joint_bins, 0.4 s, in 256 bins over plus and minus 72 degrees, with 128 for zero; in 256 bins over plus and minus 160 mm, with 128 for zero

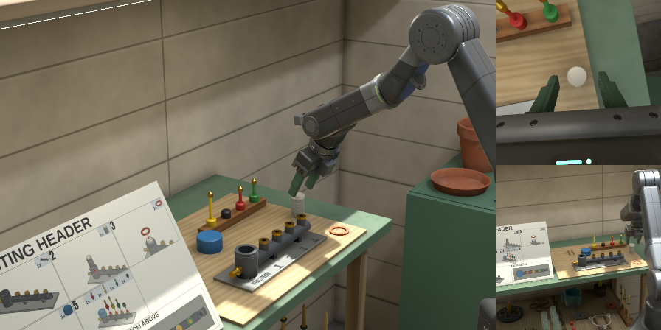R joints 50 48 73 -1 32 1, 435 -561 88, 28 -35 -89, -77 -63 1, 53. Torso joints 474. Camera 792 1131 796, -12 -93 -35, -99 14 -1

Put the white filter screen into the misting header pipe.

128 131 126 128 126 129 93 128
